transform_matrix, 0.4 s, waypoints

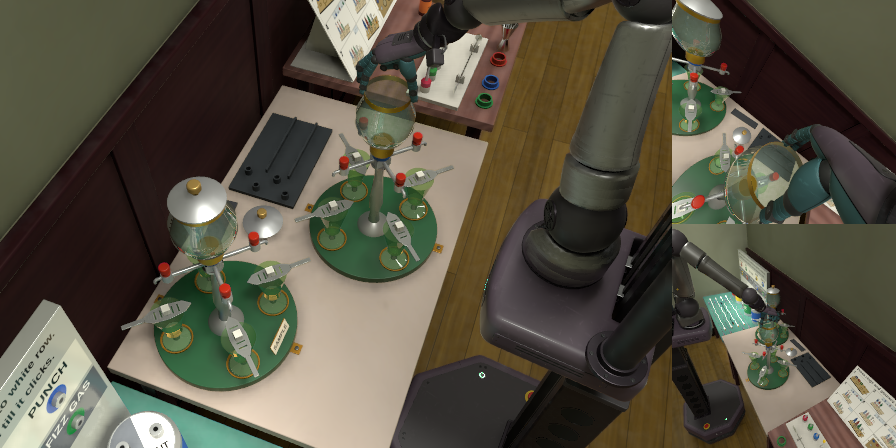R 467 -189 456, 0 0 -100, 99 17 0, 84, tips 15 -3 125, 24 96 126, 6 96 125, -10 42 57, -22 41 51. Base. Camera 143 721 1335, 25 -53 -81, -89 -45 2
matrix: -0.170 0.985 -0.004 0.467 0.986 0.170 0.002 -0.189 0.002 -0.004 -1.000 0.456; gripper: 0.084; thumb: 0.015 -0.003 0.125; index: 0.024 0.096 0.126; middle: 0.006 0.096 0.125; ring: -0.010 0.042 0.057; little: -0.022 0.041 0.051
base: 0.000 0.000 0.000

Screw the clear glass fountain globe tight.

matrix: 0.377 0.926 -0.004 0.466 0.926 -0.377 -0.004 -0.188 -0.006 -0.002 -1.000 0.456; gripper: 0.069; thumb: 0.017 0.028 0.126; index: 0.023 0.081 0.128; middle: 0.006 0.081 0.125; ring: -0.010 0.043 0.056; little: -0.021 0.040 0.052
